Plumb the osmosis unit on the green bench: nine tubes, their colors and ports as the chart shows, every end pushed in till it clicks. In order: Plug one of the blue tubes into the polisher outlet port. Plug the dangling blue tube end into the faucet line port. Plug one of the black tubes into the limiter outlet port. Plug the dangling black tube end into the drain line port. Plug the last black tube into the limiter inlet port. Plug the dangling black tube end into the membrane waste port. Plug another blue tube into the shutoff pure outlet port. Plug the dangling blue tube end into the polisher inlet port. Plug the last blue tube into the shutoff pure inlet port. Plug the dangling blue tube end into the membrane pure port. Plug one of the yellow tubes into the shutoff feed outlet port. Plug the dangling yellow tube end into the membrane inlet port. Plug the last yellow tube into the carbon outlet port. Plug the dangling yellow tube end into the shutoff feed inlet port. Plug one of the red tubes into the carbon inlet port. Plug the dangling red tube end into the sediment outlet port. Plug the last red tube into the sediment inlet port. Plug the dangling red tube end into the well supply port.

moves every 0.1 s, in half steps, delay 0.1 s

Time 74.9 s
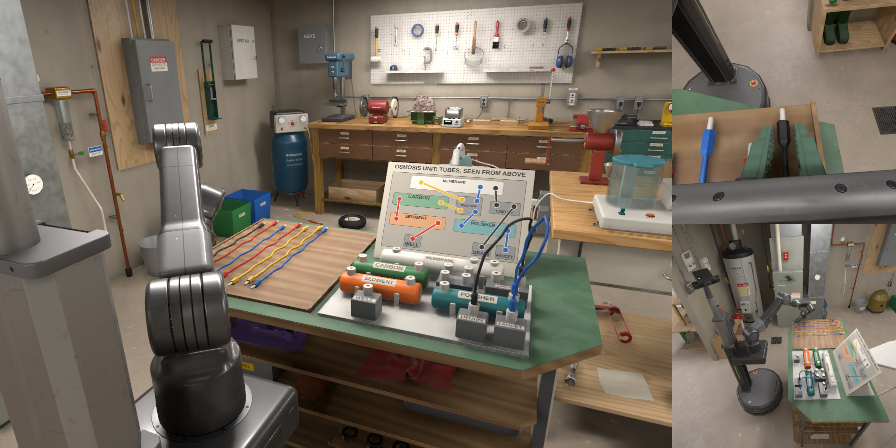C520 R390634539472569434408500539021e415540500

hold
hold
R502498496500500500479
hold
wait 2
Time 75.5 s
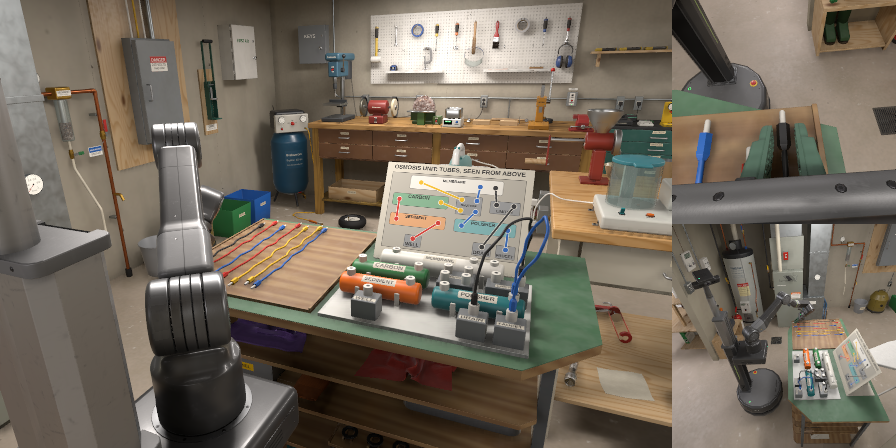C520 R390635538472569434408500539021e414540500

hold
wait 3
R501492498504500500500
R501482498509500500500
R503464495514502499500
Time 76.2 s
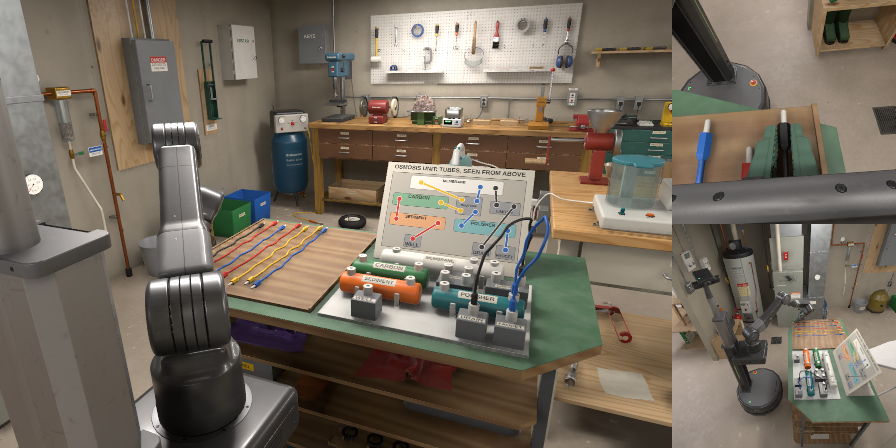C520 R390635538472570434408500539013e414540500

R508450493519504494500
R520432488522512485500
R533418482522520473500
R546406475523532462500
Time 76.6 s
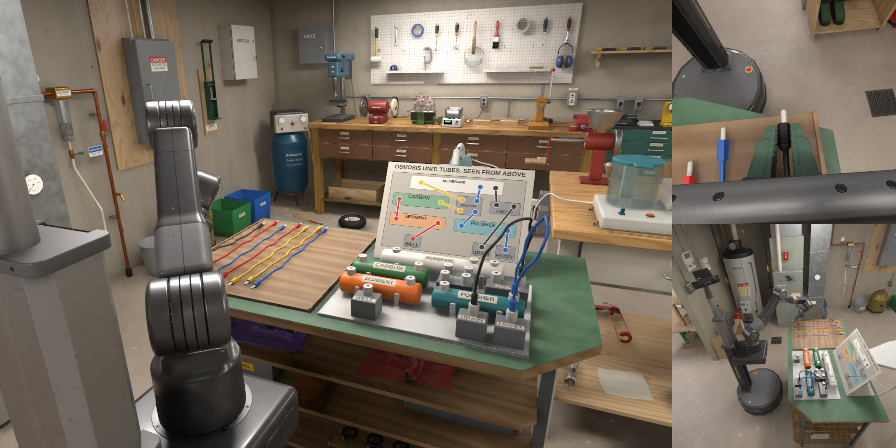C520 R392625537474580446410500543013e416525491

R555400471522540455500
R560396469524546456500
R562398470526548457500
R562396470527550460500
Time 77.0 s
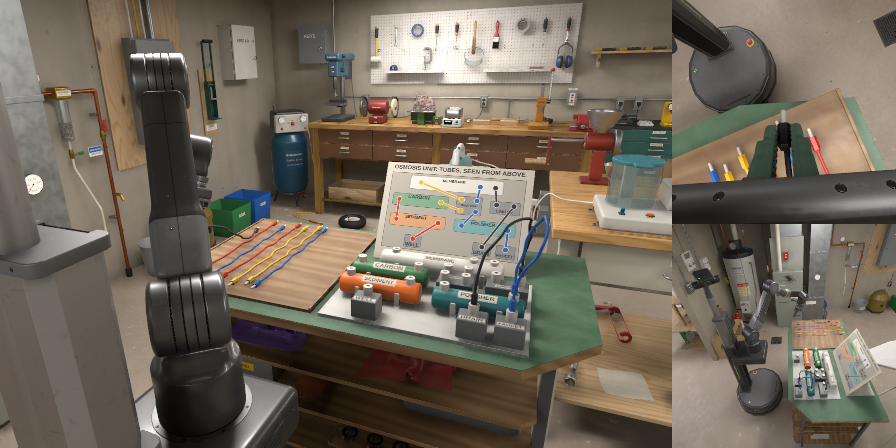C520 R403603531488594467429515569013e421503469

R562394470529552464500
R566396468532552467500
R571400466529552473500
R580412467521554478500
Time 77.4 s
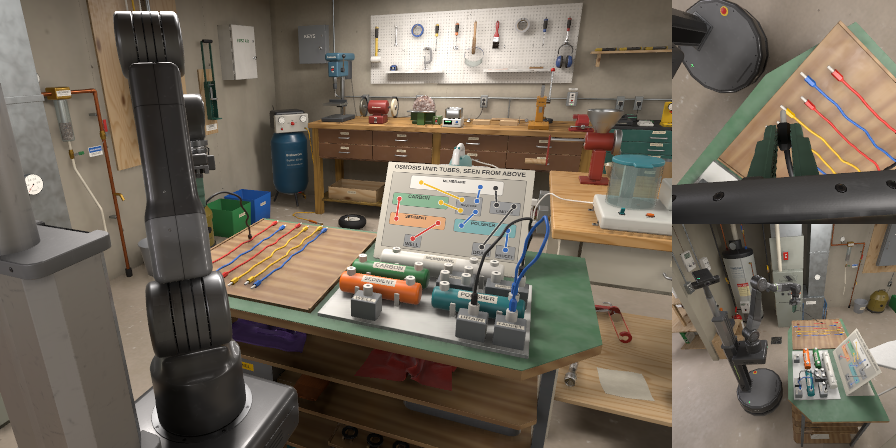C520 R415583526504599487461513591013e429489445

R590424465513558484500
R598434463504560489500
R606442460498560492500
R609446460495560493500
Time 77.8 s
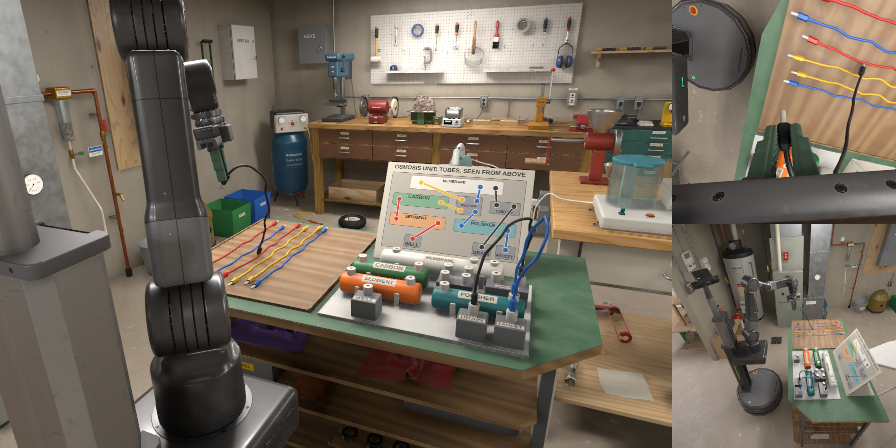C520 R436563517517599496510502600013e436485430

R609446460494560490500
R609448460495560488500
R611454461496556486500
R614464460495550484500
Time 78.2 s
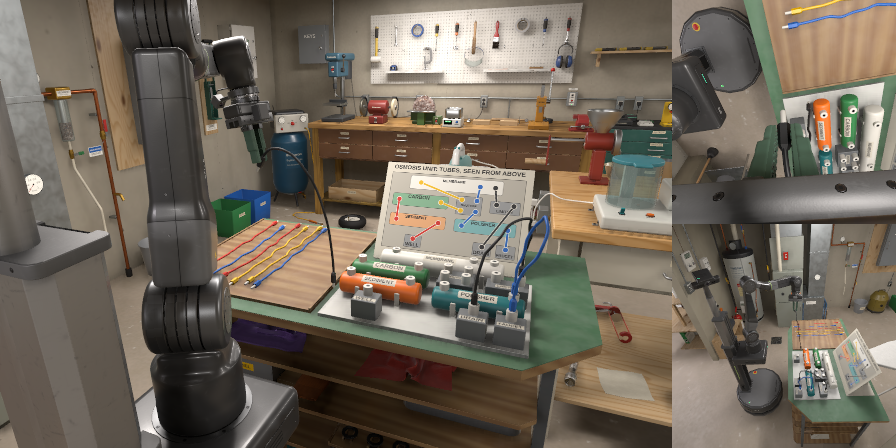C520 R460551508519597485553503584013e441484425

R614476458496544482500
R619488458498538478500
R621496459499532477500
R620500461499530477500
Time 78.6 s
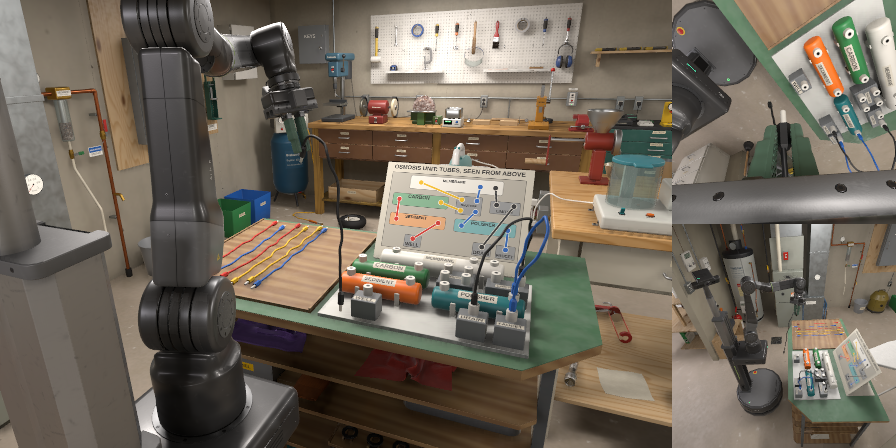C520 R486545499524594477579495561013e445484425

R617504462499530477500
R607514468498524478500
R595526477495518479500
R575544489491512484500
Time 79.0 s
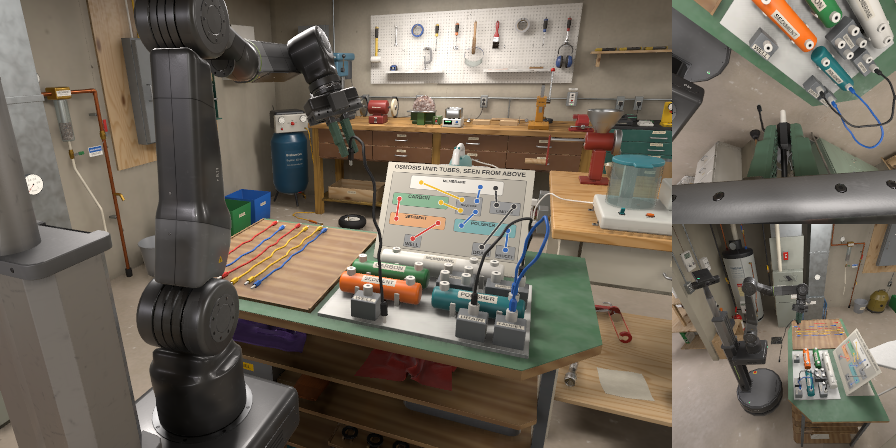C520 R511546491534589470589481542013e449484428

R558560498486508488500
R548572504485504490500
R542574507485502490500
R539574508484502491500
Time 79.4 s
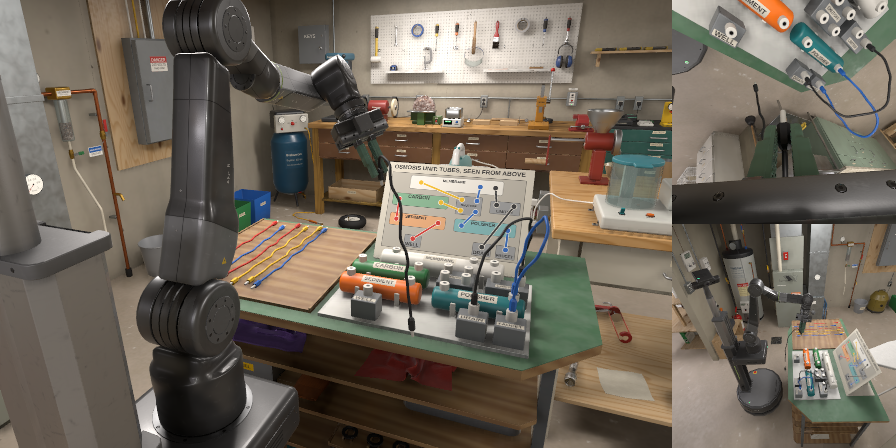C520 R524556490540583461589475537013e455487438

R541574509486502492500
R546568507487502495500
R553558507488502498500
R562548507490500501500
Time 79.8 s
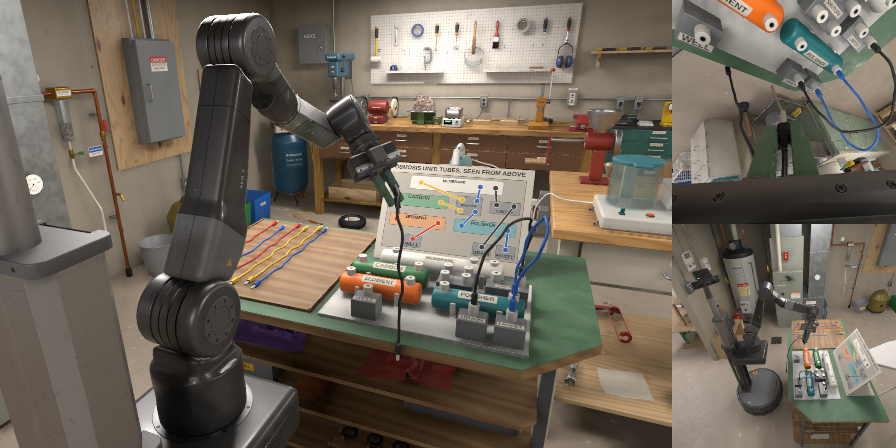C520 R534573492543576451589474538013e463493452

R571538505493500505500
R577532506493500508500
R579530507492498510500
R579530507493498508500
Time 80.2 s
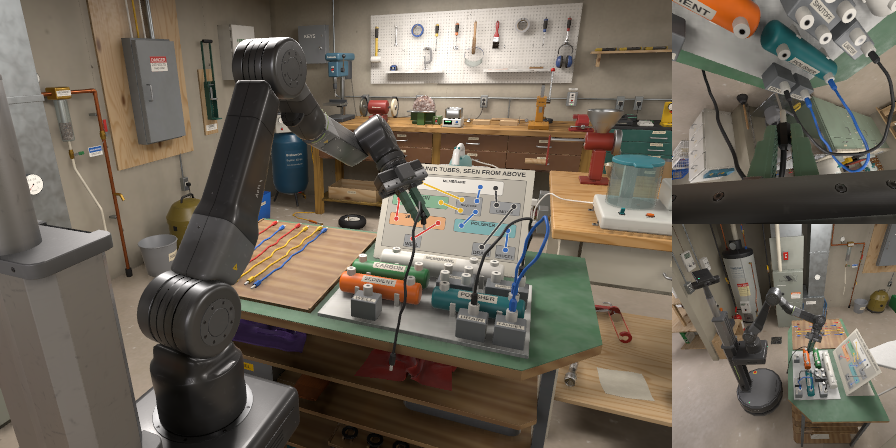C520 R551584494540573445590480539013e474502462

R579528507493500508500
R579528505492500510500
R579530505492498510500
R579528507493498508500
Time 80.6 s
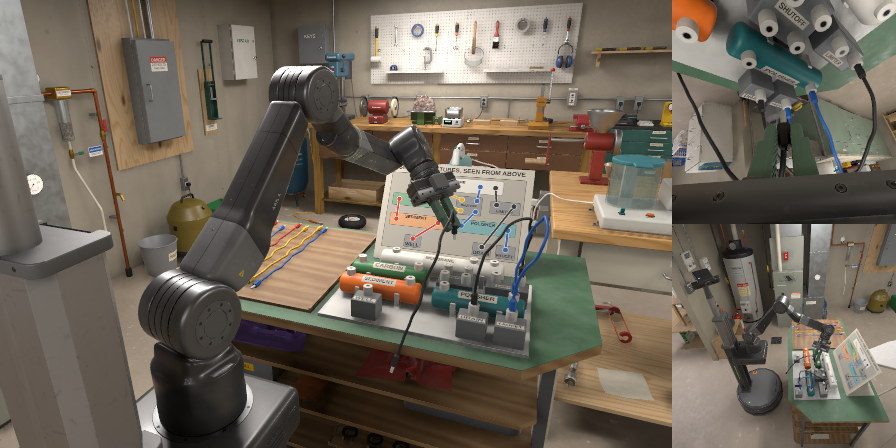C520 R567590495535573441591488540013e488514470

R576528508495500509500
R570532506495500509500
R558534507494500506500
R542536507495498504500
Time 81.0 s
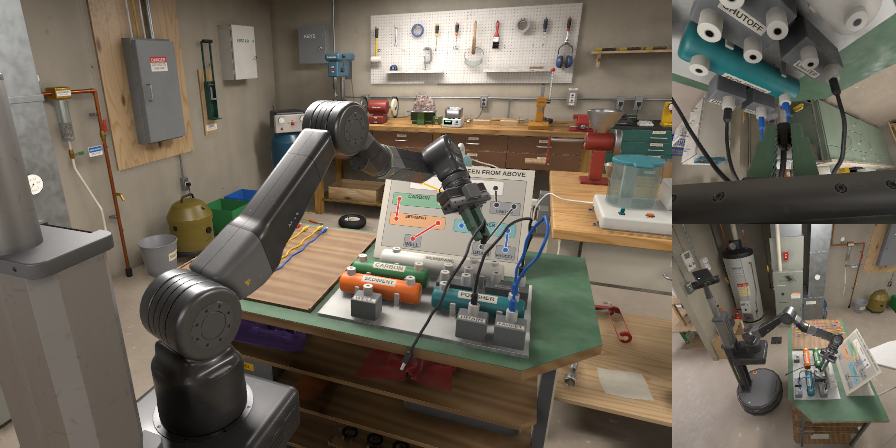C520 R586598497529572438591498541013e502531476

R527538508496498503500
R515536506498500504500
R509532505498500504500
R505524503
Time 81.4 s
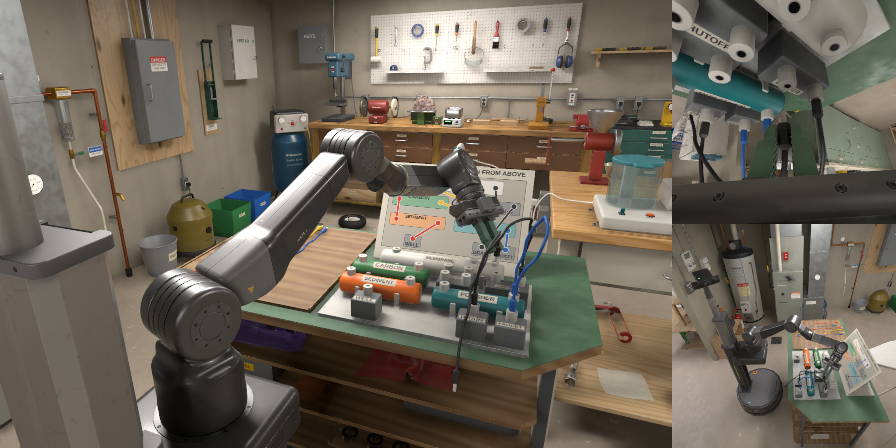C520 R594607499527572436591503541013e509544480

R501514503
R499504502
hold
hold
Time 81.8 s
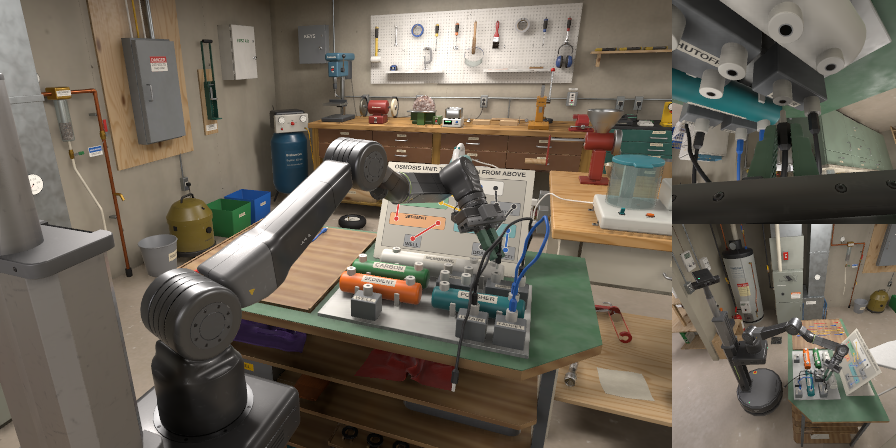C520 R595611500526571435591504541013e510548481

R496498498
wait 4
R496502498496500498500
R496508500495502497500
R497512501496502495500
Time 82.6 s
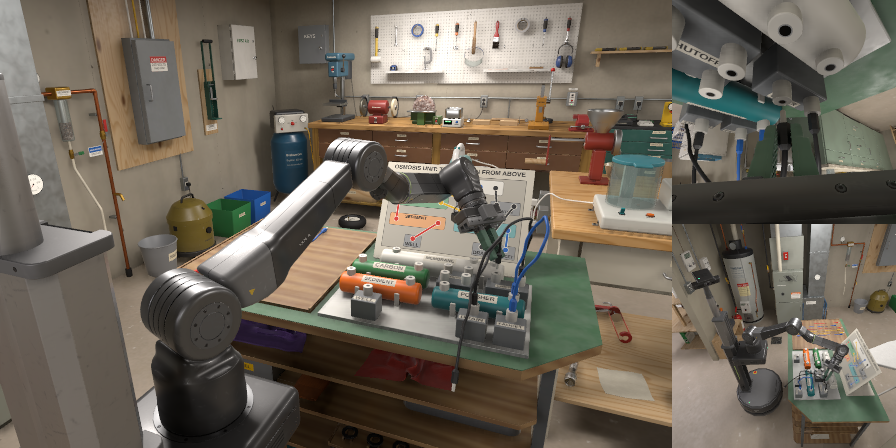C520 R595611500527571435591503541013e510548482

R498512499497502496500
R496510498
R496508498498500499500
hold
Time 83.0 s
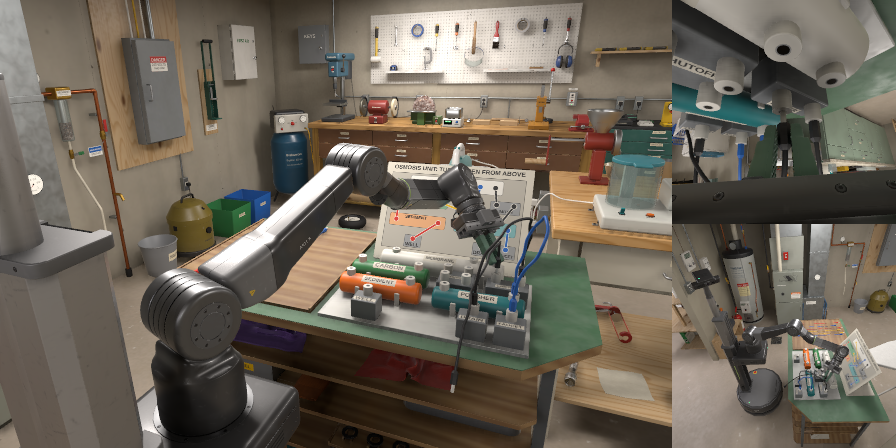C520 R595614500527569433592502540013e510551483

hold
hold
R496504498
R496510498
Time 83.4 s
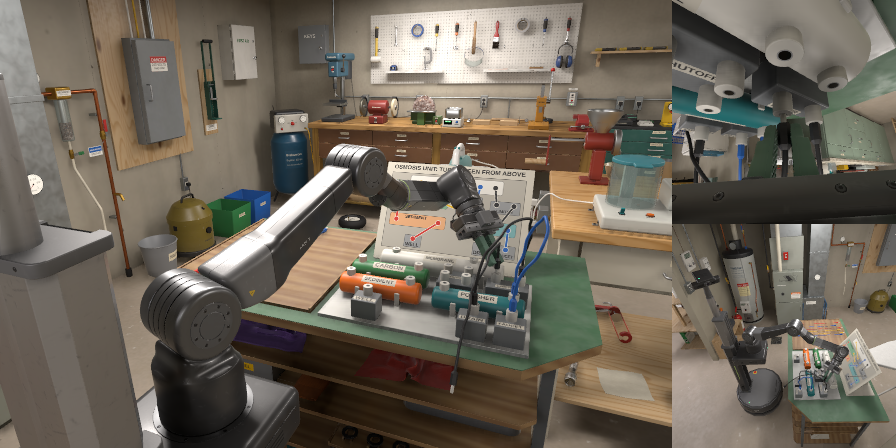C520 R595615500528568432592502540013e510552483

R498514499
R499514497
R499516497
R499520497
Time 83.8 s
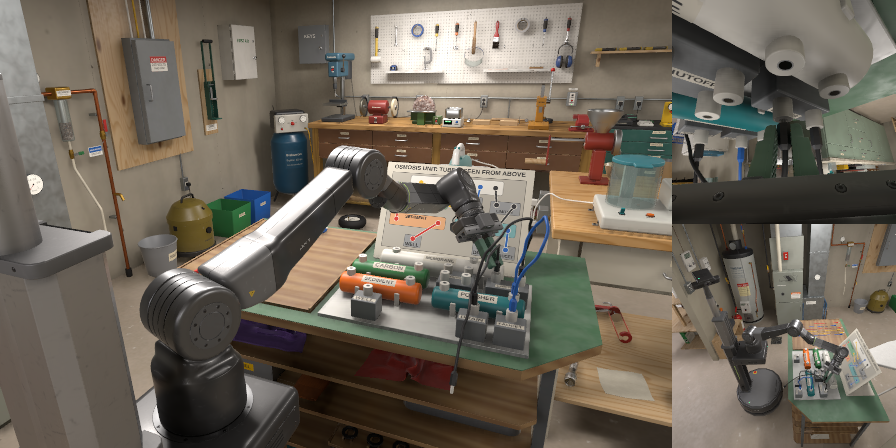C520 R595617500528568432592502540013e511553483

hold
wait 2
R498506499
R499500497502500501514
hold
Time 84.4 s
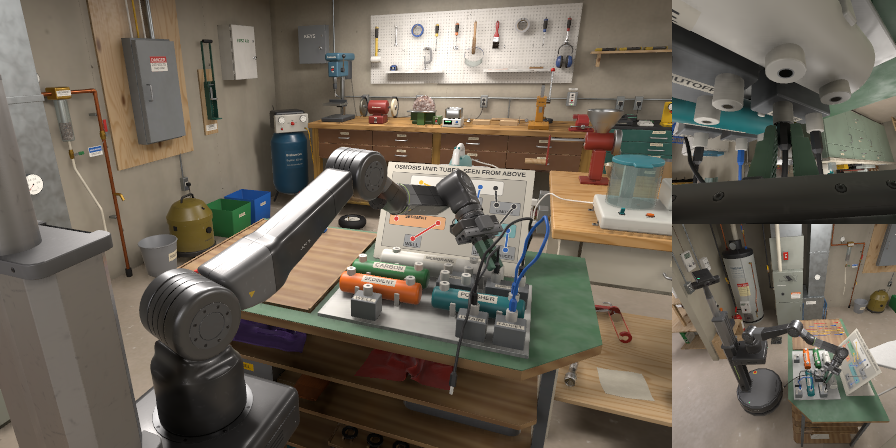C520 R595618500528568432592502540013e511554484

hold
hold
R496496498
hold
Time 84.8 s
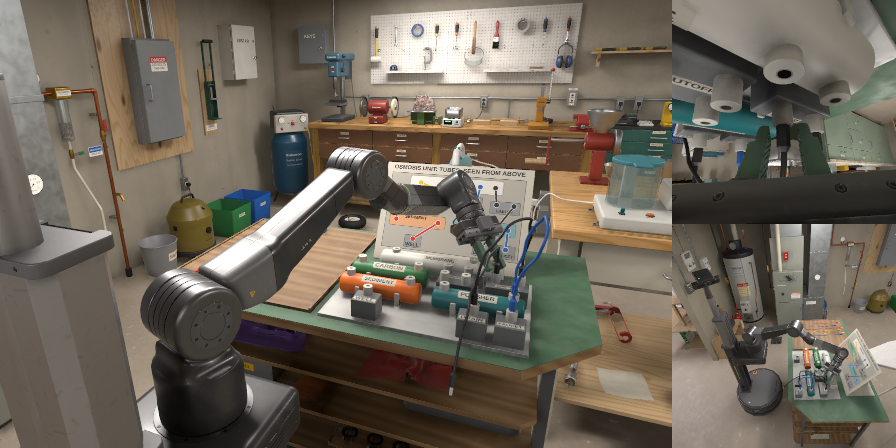C520 R595618500528568432592502540027e511553483

hold
hold
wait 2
R494498499
hold
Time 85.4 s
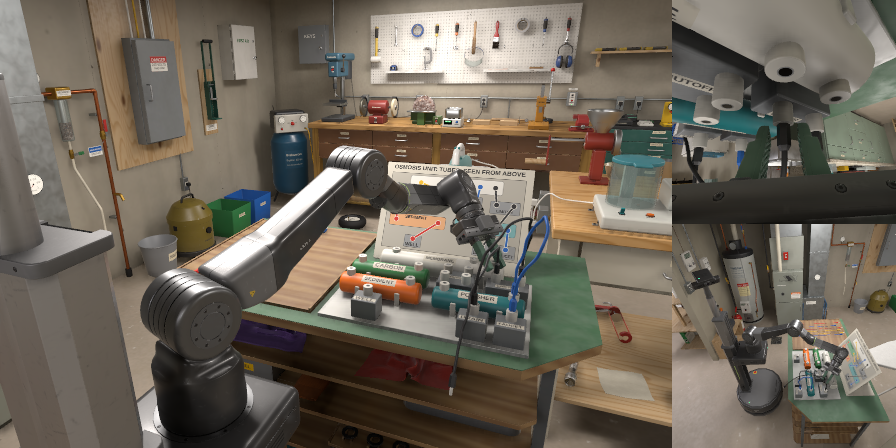C520 R595618500528568432592502540027e511553483

R496498500
hold
hold
R495492504504500502500
R492484510505500503500
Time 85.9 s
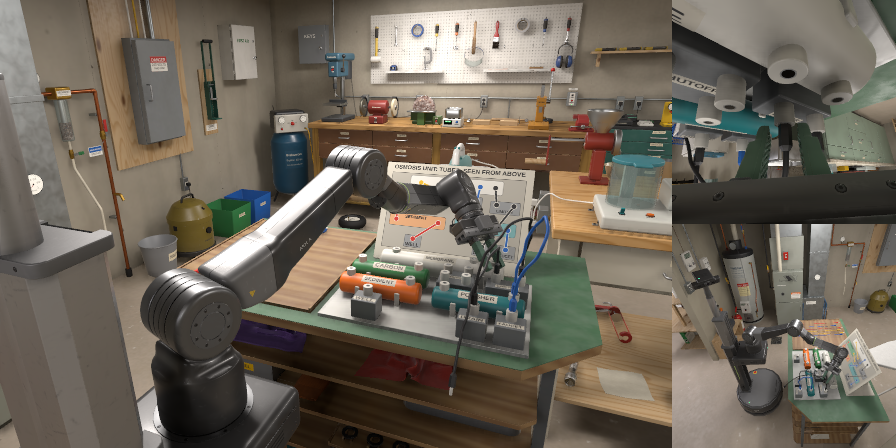C520 R594618500528568432592502540027e511552483

R488472518511500504500
R485460524515498506500
R481444517515492510500
R479432505512488516500
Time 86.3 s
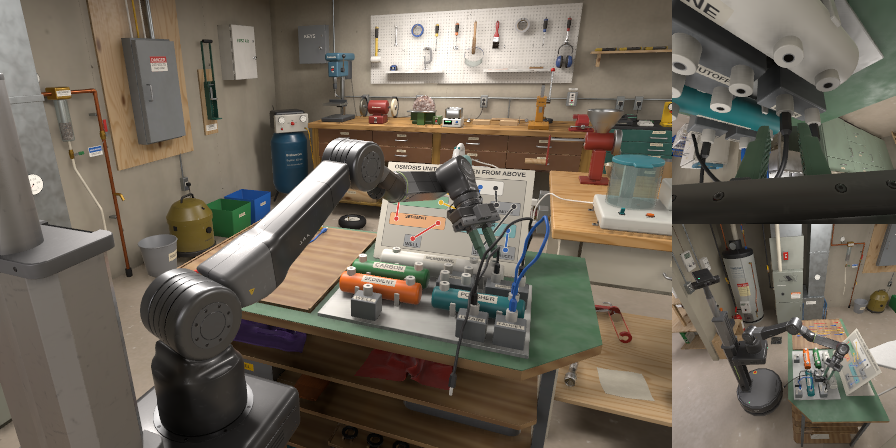C520 R592612504526574438591502541027e509549483

R478418486509480521500
R479408468505472523500
R478400453503468524500
R476400448502466526500
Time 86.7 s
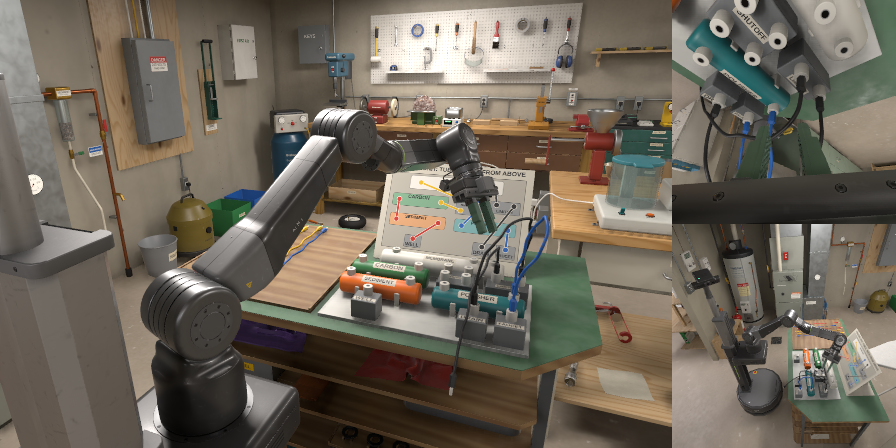C520 R588592500522582448581514557027e504533476

R476400448500464525500
R477404446501462523500
R475420443503458524500
R473438437502456526500
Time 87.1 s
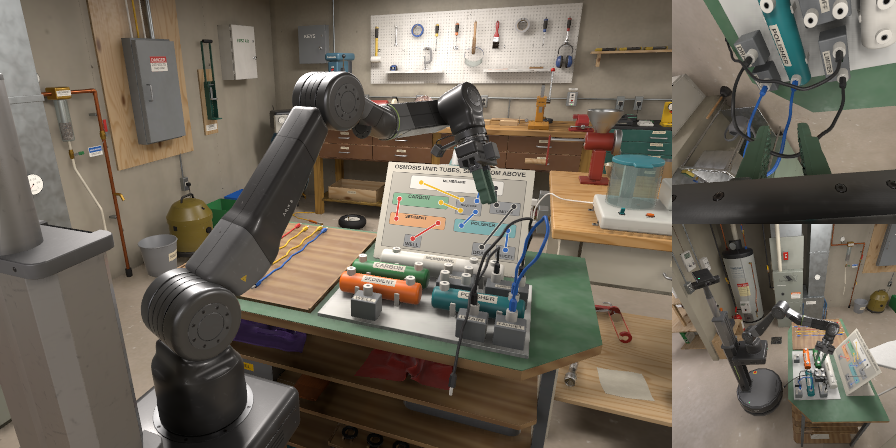C520 R583571489521587455557527578027e497515463

R471460432501450528500
R471480429502444529500
R468492425503442527500
R466500424504442525500
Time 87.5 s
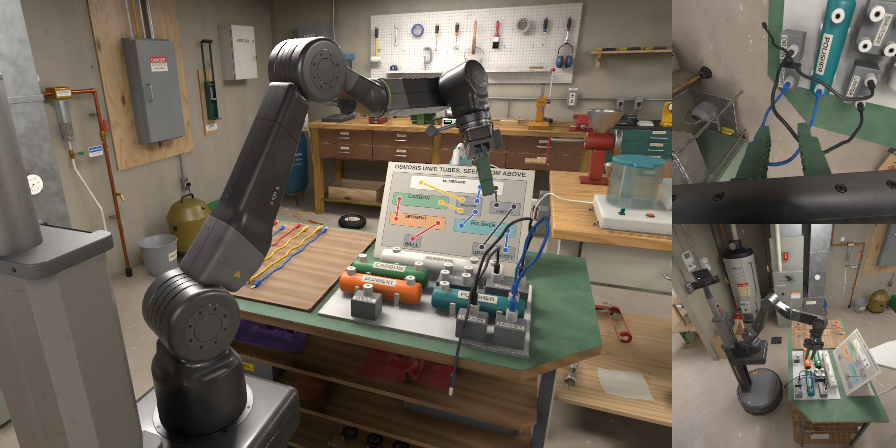C520 R577564473518592465515533593027e489502449

R468508425503442524500
R470518426504442523500
R471538432506444519500
R473558437505448516500
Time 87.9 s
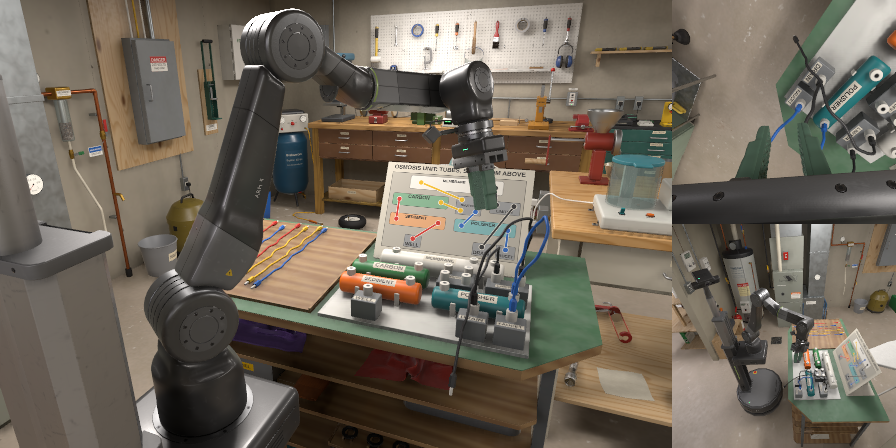C520 R572567459515595474473529592027e481493436

R475578443504454514500
R477592446505456512500
R476598448504456509500
R478596449504458509500
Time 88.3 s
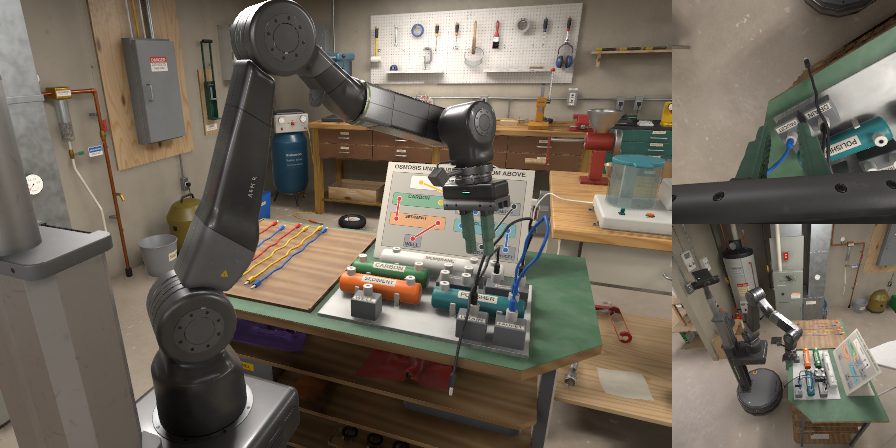C520 R566587444512598484435520573027e479491429

R478586453505462507500
R481574460504466505500
R486550472503476504500
R491530484501486503500
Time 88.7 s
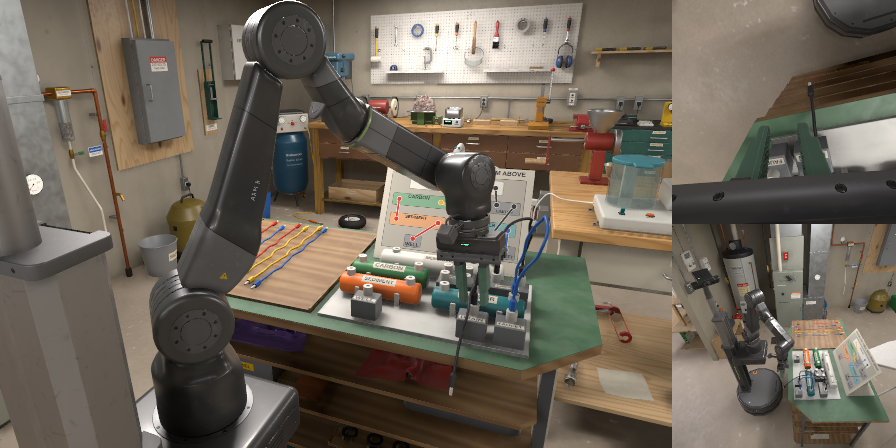C520 R562605434510599490416514553027e483492426

R495514493
R496502498500498500500
hold
hold
R497508501503500499500
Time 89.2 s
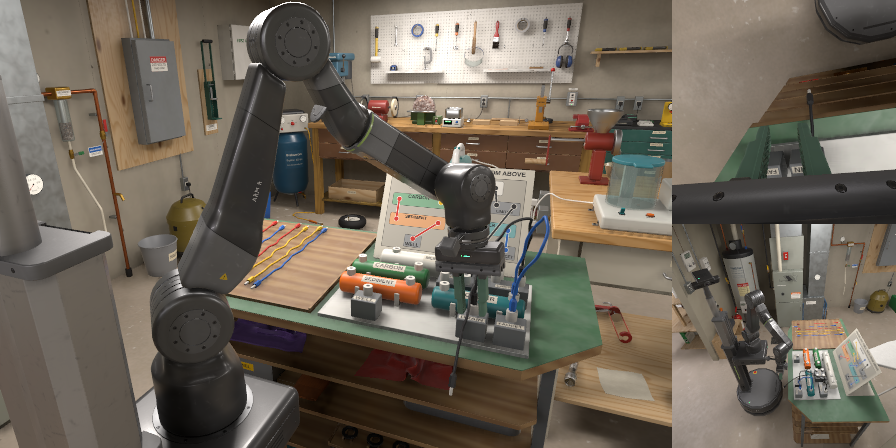C520 R561608433510599491414513549027e484492426

R494520503505500498500
R488538505510498499500
R482554508515496497500
R479568509518494496500
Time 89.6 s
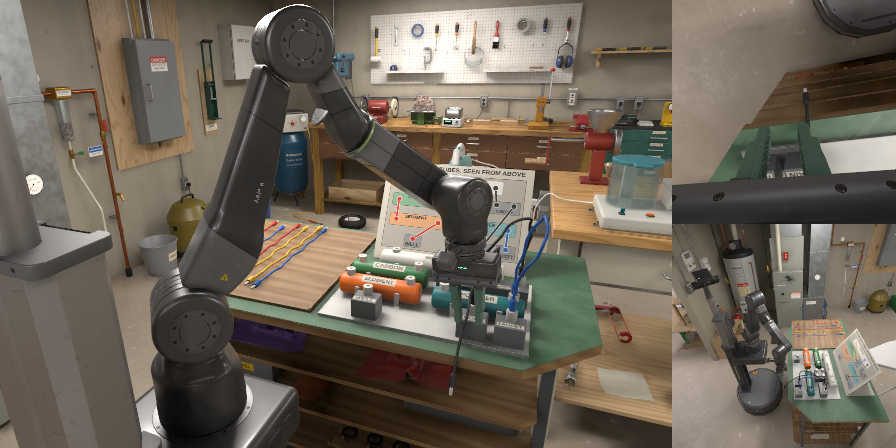C520 R560615434510599497413510548027e486493426

R478574511520494497500
R480570512520496497500
R482560508516496495500
R485542506511498497500
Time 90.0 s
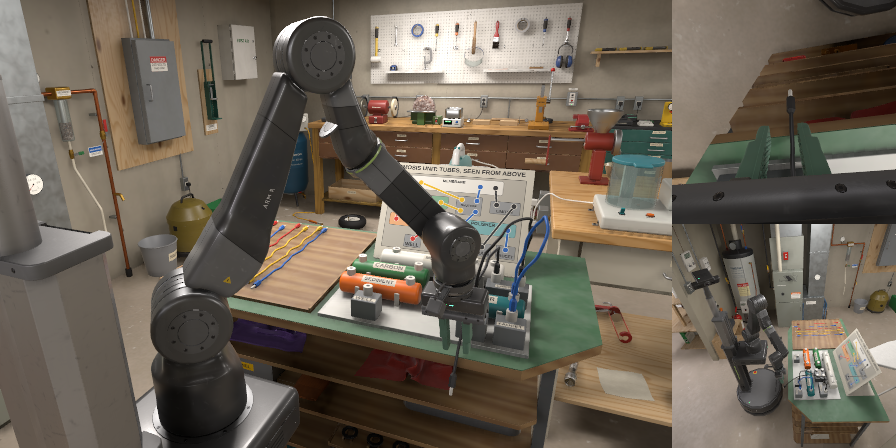C520 R556629436512599510412506547027e493497427

R489524503507498499500
R495510502
hold
hold
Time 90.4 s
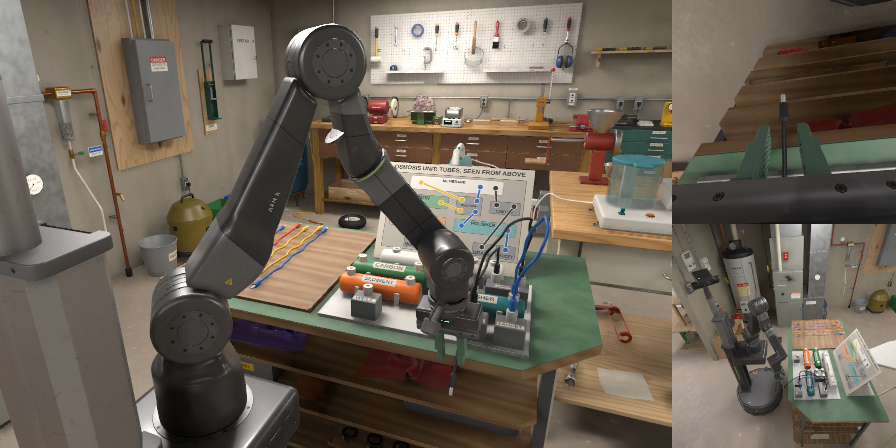C520 R554635437513598516411505545027e497499427

hold
hold
hold
R499500502
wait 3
R499504502
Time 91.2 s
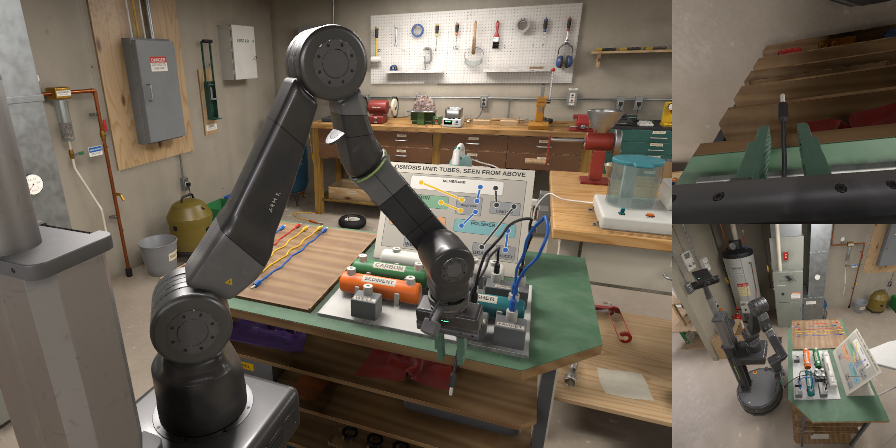C520 R554636437513598516411505545027e497499427

R499510502
R501520503
R502530505500502500500
R503536506
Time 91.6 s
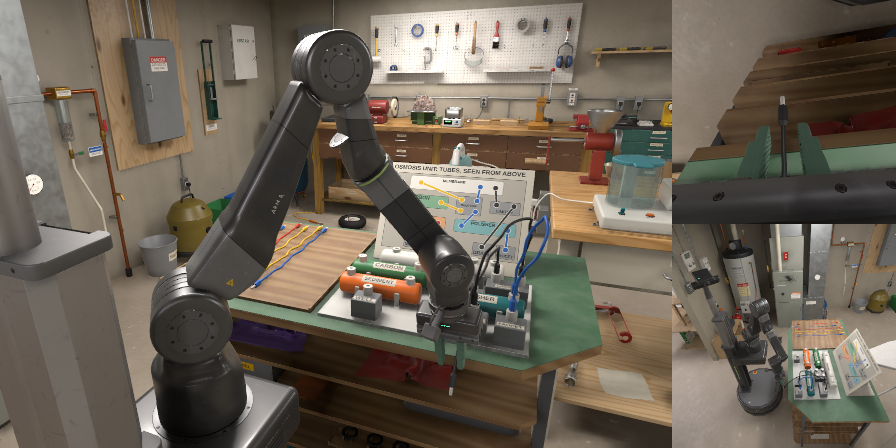C520 R555638438513598516411504545027e499501428

R503536506
R503534506502502501500
R502532505
R501524503
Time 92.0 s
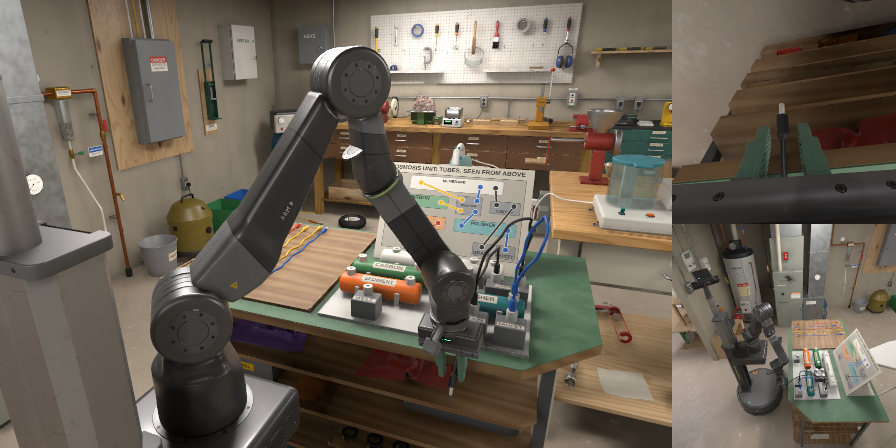C520 R556647439513598517412503547027e506506431

R501514503
R499504502
R497500501
hold
hold
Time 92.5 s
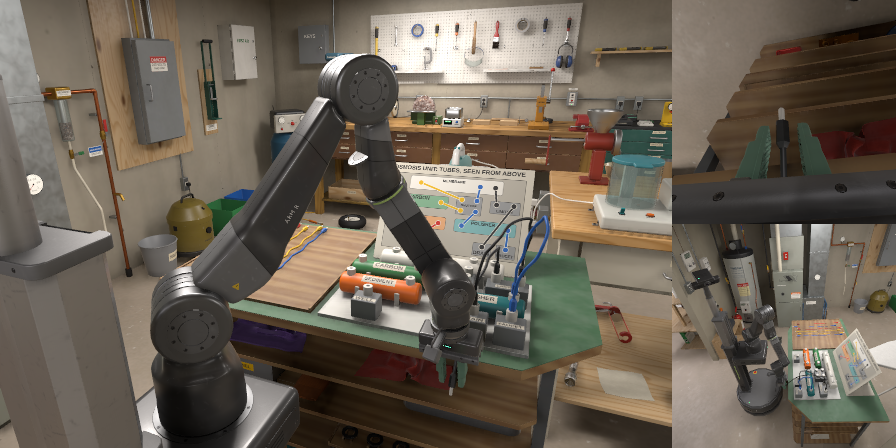C520 R556650440513598517412503547027e509509432

R498498499500500500473
hold
hold
hold
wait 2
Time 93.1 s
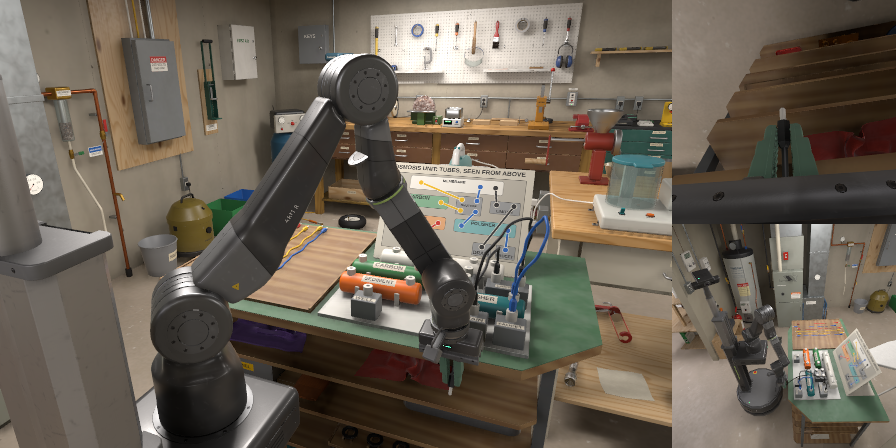C520 R556650440513598517412503547012e509509432

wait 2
R497490501
R498480499
R496462498
R496446498
R496434498
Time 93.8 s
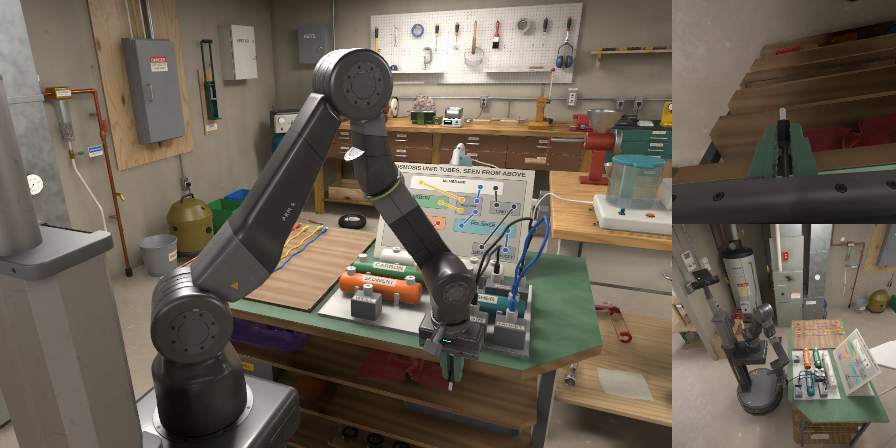C520 R556646440513598517412503547012e506506431

R498428499
R501420503498502499500
R502414508499506497500
R506404517499508497500
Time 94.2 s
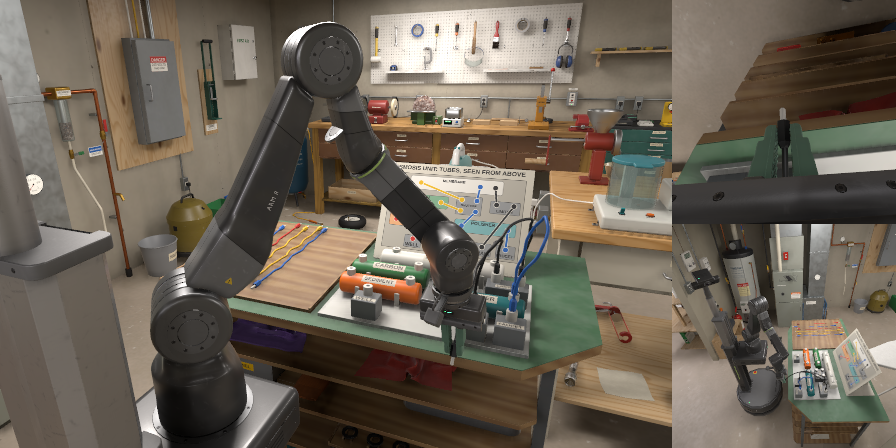C520 R556630440513598516412504548012e494497427

R512396525499512497500
R517390532500514496500
R519388536500516496500
R519386536500516496500
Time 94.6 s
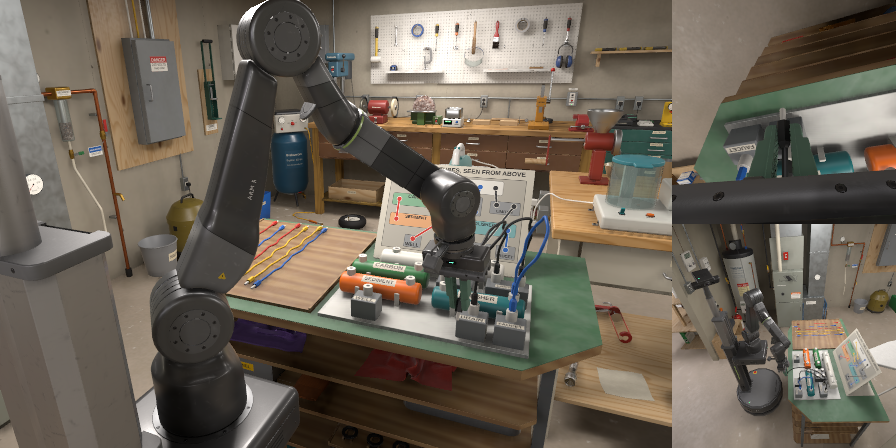C520 R559611444517598515416506554012e479490424

R519386536501516494500
R518386537501516494500
R519390540499518493500
R528406549500522491500
